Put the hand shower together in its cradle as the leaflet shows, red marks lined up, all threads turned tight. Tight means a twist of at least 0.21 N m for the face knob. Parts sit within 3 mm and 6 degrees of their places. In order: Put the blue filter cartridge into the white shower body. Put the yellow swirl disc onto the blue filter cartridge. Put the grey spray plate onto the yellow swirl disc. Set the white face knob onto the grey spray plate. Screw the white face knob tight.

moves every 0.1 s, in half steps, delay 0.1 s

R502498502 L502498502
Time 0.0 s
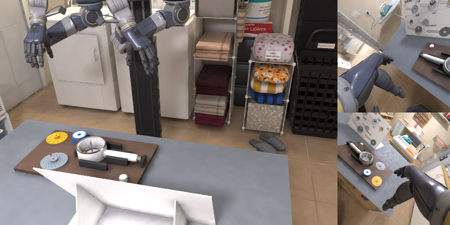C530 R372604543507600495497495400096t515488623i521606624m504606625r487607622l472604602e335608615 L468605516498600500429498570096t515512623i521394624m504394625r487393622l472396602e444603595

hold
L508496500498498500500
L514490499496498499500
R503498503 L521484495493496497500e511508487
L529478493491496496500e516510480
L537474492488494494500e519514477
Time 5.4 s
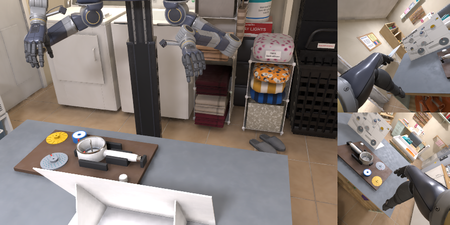C530 R373604543507600495497495400096t515488623i521606624m504606625r487607622l472604602e335608615 L517620526508582443490557581096t515512623i521394624m504394625r487393622l472396602e570620621

hold
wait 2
B505505504
B514515511
L506502499500500502500 B523526520
B531534527
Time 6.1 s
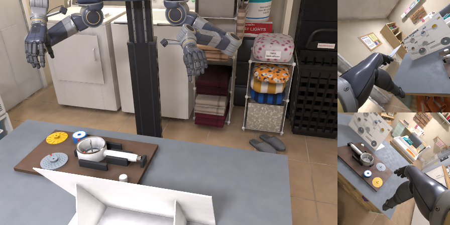C530 R375604540508600495498495400096t515488623i521606624m504606625r487607622l472604602e338608611 L520619526509581443489558581096t515512623i521394624m504394625r487393622l472396602e573620620

B536540531
B538543532
B537542532
B533538529
B527530523
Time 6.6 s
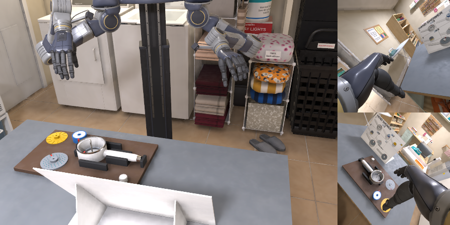C530 R412604511507600496510496401096t515488623i521606624m504606625r487607622l472604602e364608579 L557620513514582445479557579096t515512623i521394624m504394625r487393622l472396602e597620615

B518520516
B509509508
hold
L490494504
hold
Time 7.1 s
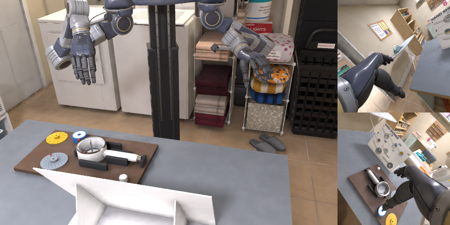C530 R428604501508600497515495401096t515488623i521606624m504606625r487607622l472604602e377609566 L573620510517582445475557578096t515512623i521394624m504394625r487393622l472396602e608620614

hold
hold
hold
hold
hold
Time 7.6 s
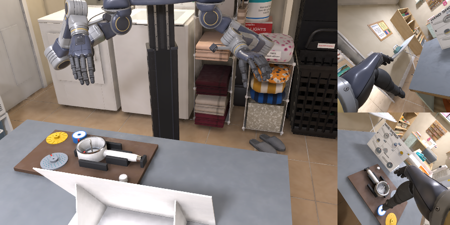C530 R428604500508600497515496401096t515488623i521606624m504606625r487607622l472604602e377608565 L573620510517582445475557578096t515512623i521394624m504394625r487393622l472396602e608620613

hold
hold
Ri499500500m500496500
Ri497500500m500476497r500484501l500495502
Ri496500500m501449480r500456492l502471507
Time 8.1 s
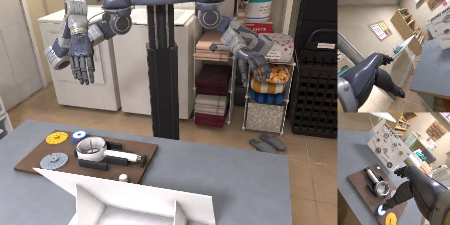C530 R428604501508600497515495401096t515488623i521606624m504606625r487607622l472604602e377608565 L573620510517582445475557578096t515512623i521394624m504394625r487393622l472396602e608620613

Ri495500500m502444456r502437465l506442492
Rm502464456r503451448l507441464
Rm501487472r502477456l505465455
Rr501496479l501492465
Rm500499495l500500488
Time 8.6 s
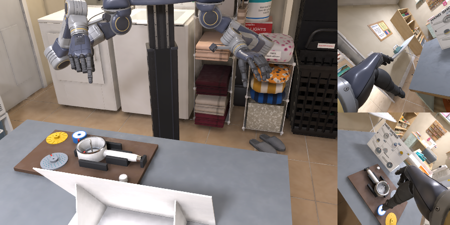C530 R428604501508600497515495401072t515488623i515605624m506544579r490540575l479538575e377608565 L573620510517582445475557578096t515512623i521394624m504394625r487393622l472396602e608620613

Rr500500498l501500498
Rr500501496l501500497
R496506504500496500500t500507502i500490502l500501497
R488522507500486502500t500512502
R476542507500478504500t500511501i500491501
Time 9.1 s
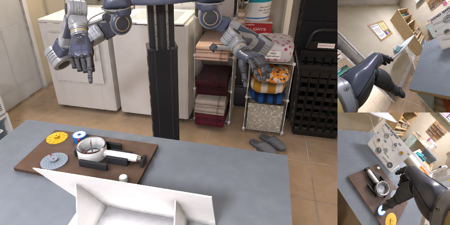C530 R428605501508600497516495401070t515489623i515603624m506544575r490540567l479539560e377609566 L573620510517582445475557578096t515512623i521394624m504394625r487393622l472396602e608620613

R464562512502474502500i500495500
R457576514502474502500i500496500
R455582514500476504500i500499500e515558563
R455582514498476504500t500507501i500493501m500500499r500500499l500500499e517550561
R455582516500476504500t500502500i500499500r500500501l501500500
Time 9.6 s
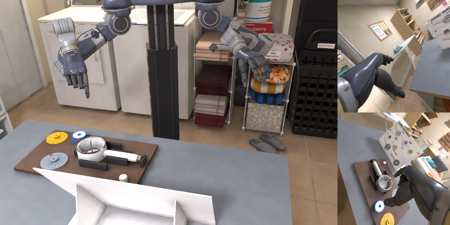C530 R418622503505600499538497408053t515500624i515592625m506544575r490540566l479539560e380623579 L573620510517582445475557578096t515512623i521394624m504394625r487393622l472396602e608620614

R457584516500476504500t500506500i500495500r500500499
R463586514500474504500t500511500i500490500m500500497r500500497l500500498
R466588512500474504500t500499500i500502500m500500501r500501500l500499500
R474592509498474504500m500500501r500500501l500500501e523526527
R482584507498476504500
